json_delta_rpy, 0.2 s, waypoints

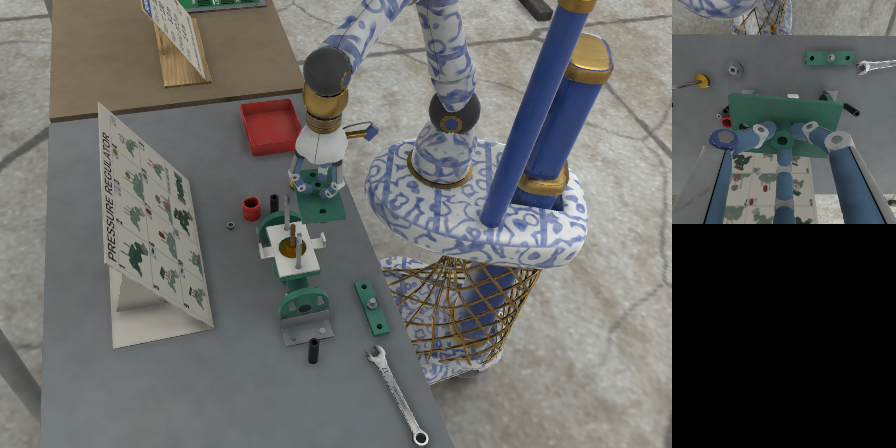R 314 314 258, 1 1 -100, 9 100 1, 19, tips 0 -18 146, 13 9 146, -15 10 146. Base. Camera 221 1095 1063, 4 -65 -76, -99 -14 7

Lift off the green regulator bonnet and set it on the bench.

{"arm": {"position": {"x": -32.1, "y": -33.0, "z": -27.2}, "rotation": {"roll": -0.5, "pitch": 0.3, "yaw": -0.1}, "grip": 0.03, "thumb": {"thumb_x": 0.0, "thumb_y": 23.8, "thumb_z": -13.0}, "index": {"index_x": -26.7, "index_y": -17.4, "index_z": -20.0}, "middle": {"middle_x": 25.2, "middle_y": -15.6, "middle_z": -18.0}}, "base": {"forward": -0.3, "left": -0.4, "turn_left": 0.0}}
